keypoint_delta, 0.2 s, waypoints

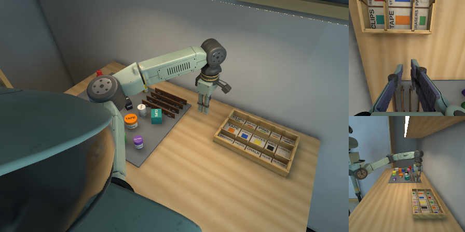R 127 580 619, 0 100 0, -55 0 -84, 19. Base. Camera 677, 0 71 70, 100 0 0

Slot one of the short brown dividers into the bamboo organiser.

R456502535499500500499500499 B500500500
